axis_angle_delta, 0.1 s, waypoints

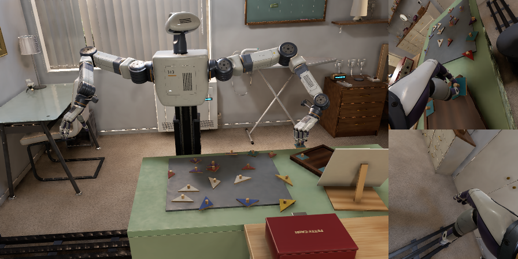R 320 -519 1021, 0 0 -100, 77 -64 0, 96, tips 15 -12 123, 21 106 124, 4 106 125, -13 107 122, -28 104 102. L 294 595 933, 7 1 -100, -47 88 -2, 1, tips 15 -36 125, 16 -59 126, 6 -44 71, -10 -40 63, -21 -39 57. Base. Camera 1745 164 1684, -91 -6 -42, -4 100 -4

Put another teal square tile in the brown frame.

right position: 0.1 0.0 0.0; rotation: -0.59 0.78 -0.23 0.1
left position: -2.5 11.7 -0.7; rotation: -0.03 0.17 0.99 22.6; gripper: 0.0; thumb: 0.1 -0.4 -0.1; index: 0.1 0.4 -0.1; middle: 0.0 0.0 0.1; ring: 0.0 0.0 0.1; little: 0.0 0.0 0.0
base: 0.0 0.0 0.0
